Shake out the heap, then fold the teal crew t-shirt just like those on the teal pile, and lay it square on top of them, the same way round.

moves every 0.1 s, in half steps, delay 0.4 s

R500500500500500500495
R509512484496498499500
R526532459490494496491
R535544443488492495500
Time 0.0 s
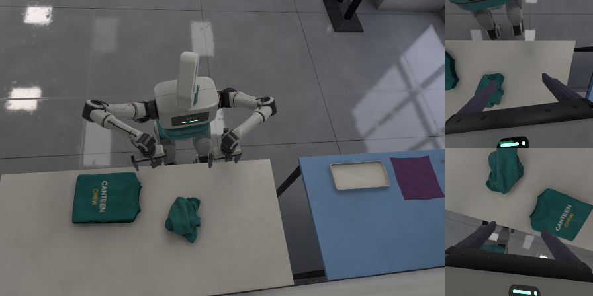C564 R460861392500600500404500474128e397804431 L549862400500600500596500527128e597808457

R538546440488492495495
R538544440487492494500
R538544440485492492495e511526461
R535544440484492494500e509532457
R536546439486492495495
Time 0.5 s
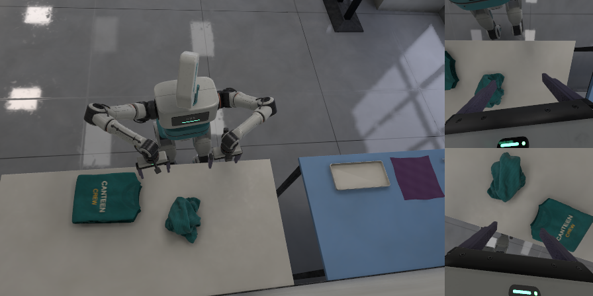C564 R467869381503600493405501469114e401805426 L549862400500600500596500527128e597808457

R538544440487490494500
R539544441485490492495
R537544441485492492500
R537544441486492495496
R538542440486492495500
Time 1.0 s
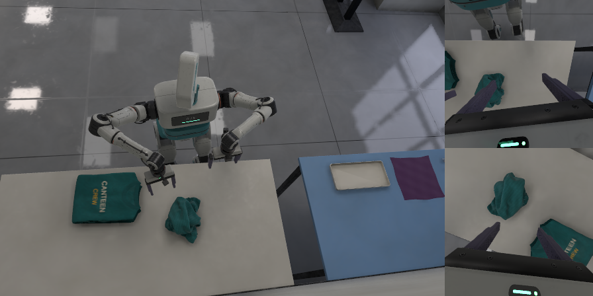C564 R477882364509598481408501461104e406811416 L549862400500600500596500527128e597808457

R538544440485492492495
R537544441485492492500
R537542441486492495500e524534470
R526530456490494496500e514534475
R512514481
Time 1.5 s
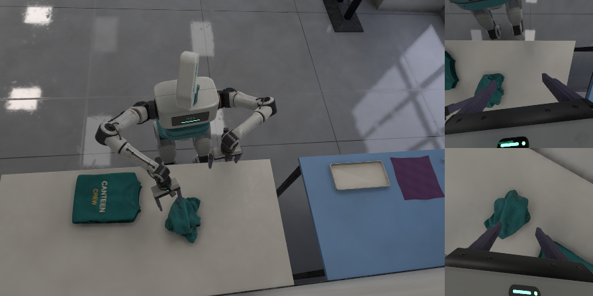C564 R488894348517594470412501453090e414816408 L549862400500600500596500527128e598808457

R503500497497500497500
hold
hold
R504516493e502516491
R510538482e507542477
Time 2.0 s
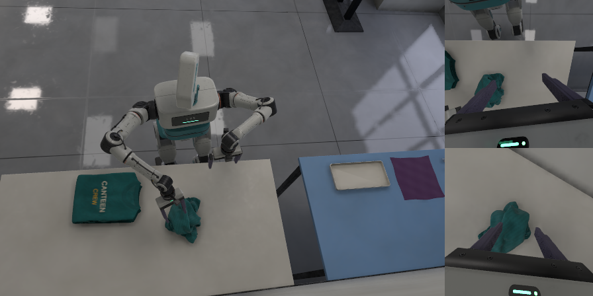C564 R493901339521591464414500449090e417821403 L549862400500600500596500527128e597808457

R516554477e511558470
R513548479e509552475
R507526490
hold
hold
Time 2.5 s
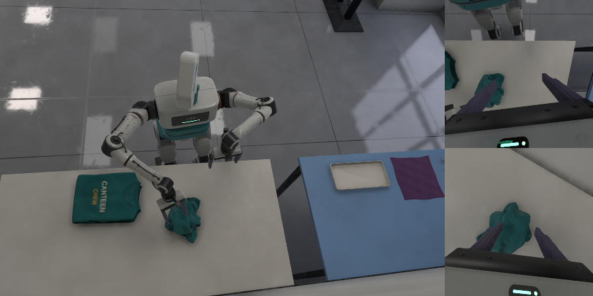C564 R495908336521591464414500450090e419829399 L549862400500600500596500527128e597808457

hold
hold
hold
hold
R496498499
R489496498499502499500
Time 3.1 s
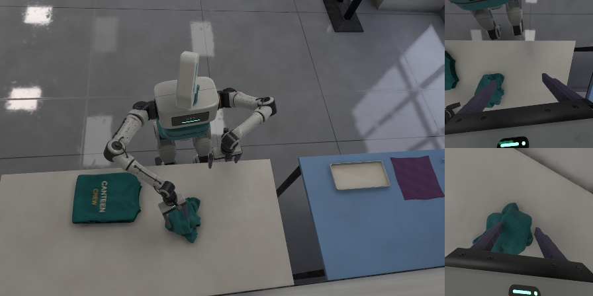C564 R496911335521591464414500450090e419832398 L549862400500600500596500527128e597808457

R481494497500502497500
R474492496501504496500
R468490493500506494500e474492511
R463488493500508494500e470488516
R454488494500508494500e464490519
R449486497500508492500e457492524
R445486499501510490500e451494528
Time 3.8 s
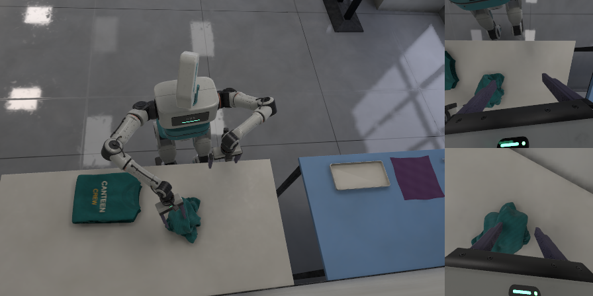C564 R491909334523590463412502452090e414832400 L549862400500600500596500527128e598808457

R443484500502512489500e448498531
R441484503502512486500e444502536
R441486509502512483500e441504541
R443488513502514480500e440506546
R447488517503514476500e440512548
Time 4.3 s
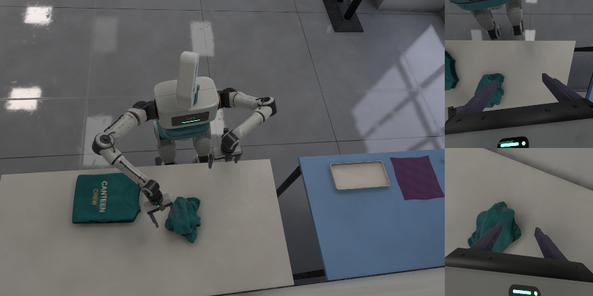C564 R478906333527588461409510460090e402830406 L549862400500600500596500527128e598808457

R452490521504514474500e439522553
R459492525504514471500e441532554
R470490530503514467500e442538558
R481490534502512464500e447544559
R489490536505512461500e452556559
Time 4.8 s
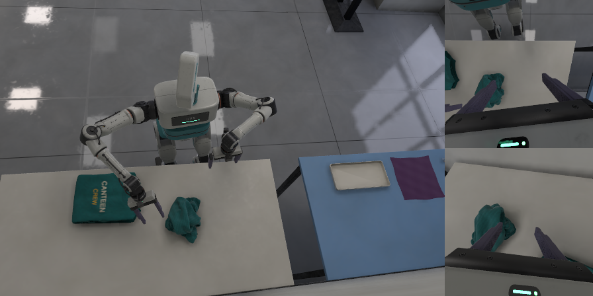C564 R462902336539582458408528472090e384833420 L549862400500600500596500527128e598808457

R493492534506514460500e458566559
R492494530508516459500e465574560
R488502522511518461500
R486514512514520467500e486580539
R489526503517516475500e497578524
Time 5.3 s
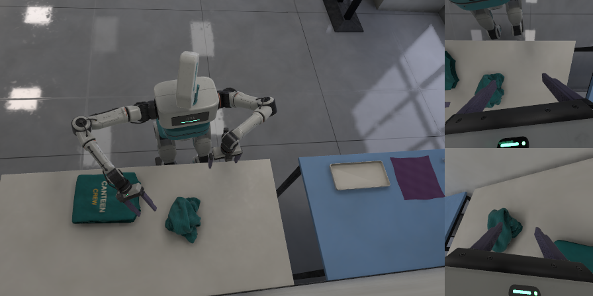C564 R456899345559567455421559485090e370847436 L549863400500600500596500527128e598808457

R499530501515510484500e505572510
R507532498509504490500e511564499
R511538497507498495500e515554489
R518536495506494500500e519546479
R527536494506492503500e523544472
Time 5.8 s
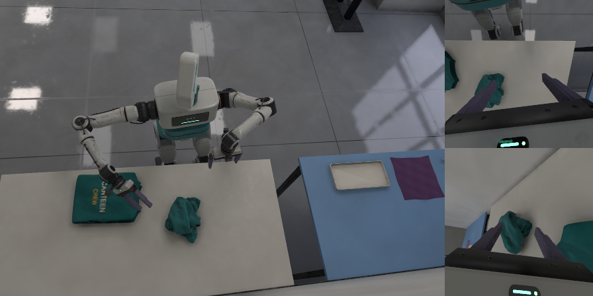C564 R453902349569553451441581504090e367869445 L549862400500600500596500527128e597808457

R537532495503490505500e527540467
R548530497503488505500e529534462
R555526498502484507500e532528456
R559522500500482508500e536522451
R562518500501482511500e537516450
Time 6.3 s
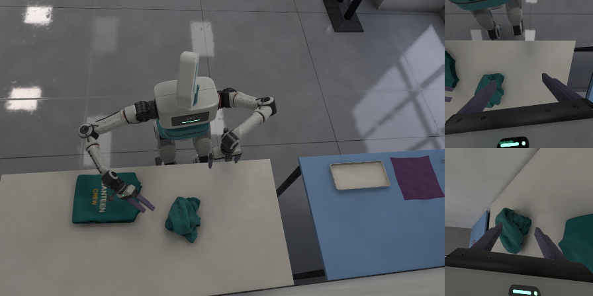C564 R459912348572555458443582507090e372882440 L549862400500600500596500527128e597808457

R564514501499480513500e540510447
R562512502498480514500e540502447
R560508503494480516500e540494447
R558504501492480517500e540486447
R552502499493480520500e542480447
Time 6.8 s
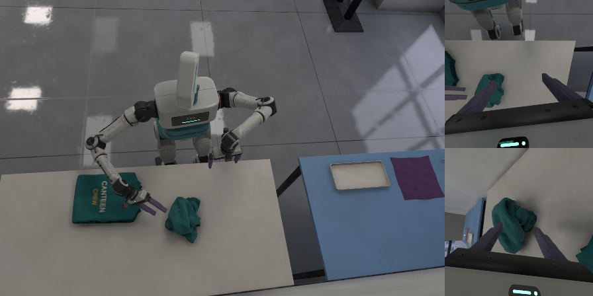C564 R475919348573561470435576498090e383888426 L549862400500600500596500527128e597808457

R545498498491480522500e543476450
R538496497490482523500e541472454
R532494494490484523500e539466457
R526492492487486523500e538464461
R521490489487486523500e534460466
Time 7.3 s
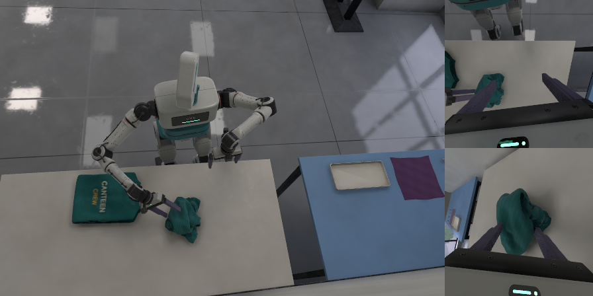C564 R491920348567572481425564480090e394884412 L549862400500600500596500527128e597808457

R515488486487488523500e534458468
R509486484487490523500e533458473
R503484484487492523500e529458477
R502482483486492522500e525460482
R498482482487494521500e526460483
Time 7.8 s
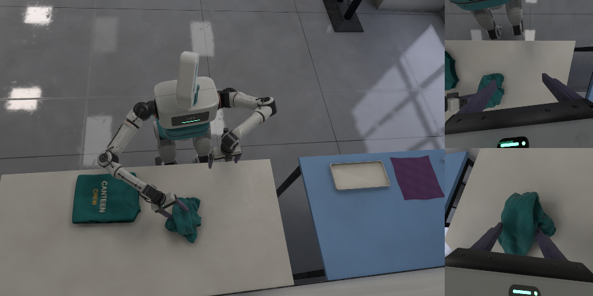C564 R498918346552583481418542463090e404874401 L549863400500600500596500527128e597808457

R495480482488496519500e522466488
R495480482488496516500e521468489
R493484483489496515500e515468492
R493484483491498513500e514472494
R495484488492500512500e511478497
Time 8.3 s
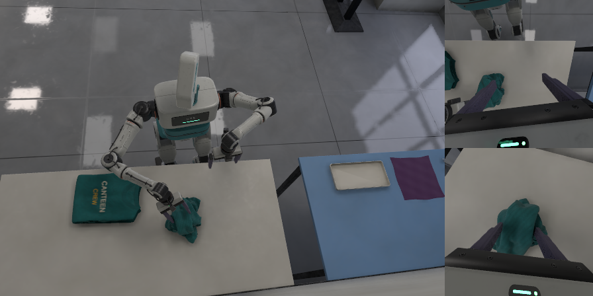C564 R499914341535590473414519453090e412863396 L549862400500600500596500527128e597808457

R495488490495500509500e511484497
R495490493496500507500e507486498
R497494495496500504500
hold
R500500500
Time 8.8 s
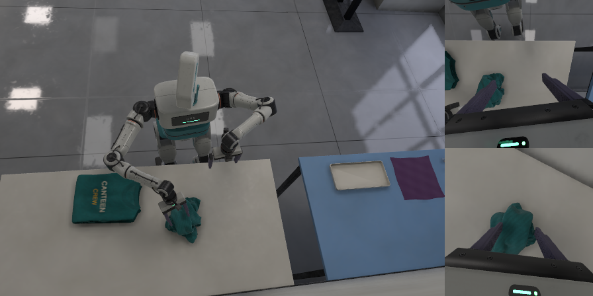C564 R497909337524591465414503450090e415856395 L549862400500600500596500527128e597808457

hold
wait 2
R508524491
R518550483
R520560481
R520556481
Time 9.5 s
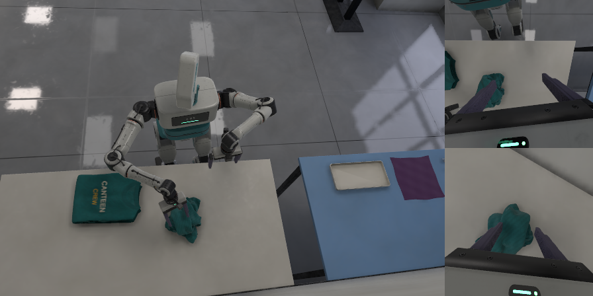C564 R497908336521591463414500450090e416855394 L549862400500600500596500527128e597808457

R520556481500498500500
R519552482
R511532488500500500500
R503510497
hold
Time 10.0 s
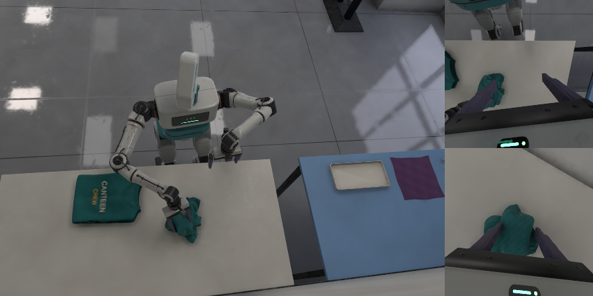C564 R502922331521591464414500449090e423862393 L549862400500600500596500527128e597808457

R500500500500500500490
R500502500500500500490
R500500500500500500490
hold
R499500499500500500490
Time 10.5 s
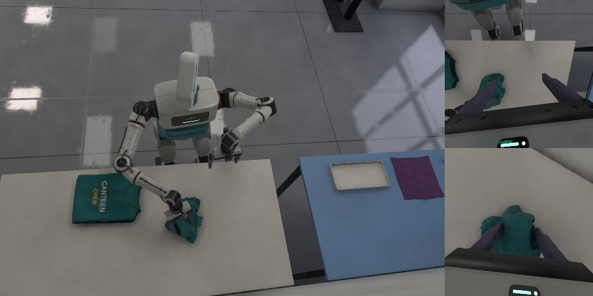C564 R503927329521591464414500449090e425864392 L549862400500600500596500527128e597808457

R500502500500500500490
R500502500500500500490
R500500500500500500490
R500500500500500500490
hold
